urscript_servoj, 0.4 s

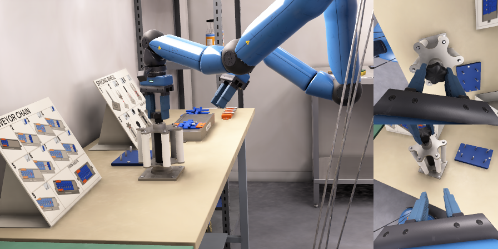R joints 14 -12 136 27 -93 143, 437 -198 208, 53 33 -78, 53 -85 0, 36. L joints -29 46 57 0 -104 -84, 608 -80 193, 0 0 -100, 92 -40 0, 43. Torso joints 796. Base. Camera 145 1691 517, 20 -96 -19, -98 -20 -5
servoj([0.2359, -0.2163, 2.3722, 0.4651, -1.6304, 2.5021]) # right
rq_move(157) # right
servoj([-0.5117, 0.8109, 1.0016, -0.0015, -1.8159, -1.4695]) # left
rq_move(140) # left
set_torso([0.796])
set_base([0.000, 0.000, 0.0000])

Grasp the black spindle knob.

servoj([0.2376, -0.2174, 2.3730, 0.4663, -1.6304, 2.5007]) # right
servoj([-0.5132, 0.8113, 1.0026, -0.0017, -1.8181, -1.4834]) # left
rq_move(110) # left
